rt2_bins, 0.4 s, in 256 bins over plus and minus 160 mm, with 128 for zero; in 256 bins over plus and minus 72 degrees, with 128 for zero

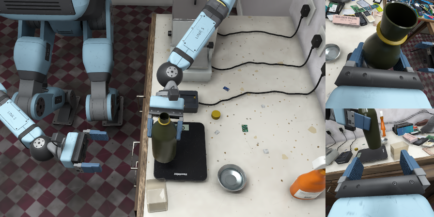R 653 300 839, 5 100 5, 100 -5 0, 94. L 628 487 903, 90 -7 -43, -7 -100 0, 69. Camera 1095 494 1670, -59 -1 -81, -3 100 0

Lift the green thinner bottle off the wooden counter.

0 128 128 128 128 128 128 0 147 44 130 128 128 91 76
